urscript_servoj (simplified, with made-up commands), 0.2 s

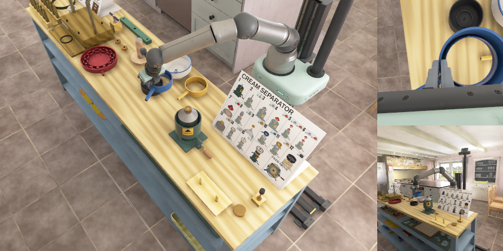R joints -3 52 -34 68 6 58 70, 664 -252 1028, 0 -38 -93, -100 1 0, 3. Torso joints 578. Base. Camera 1159 660 2049, -38 -47 -80, -78 62 0
servoj([-0.0516, 0.9046, -0.5929, 1.1872, 0.1044, 1.0194, 1.2150])
rq_move(248)
set_torso([0.578])
set_base([0.000, 0.000, 0.0000])

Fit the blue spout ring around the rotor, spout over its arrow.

servoj([-0.0950, 0.9130, -0.6360, 1.1502, 0.1209, 1.1256, 1.3733])
rq_move(255)
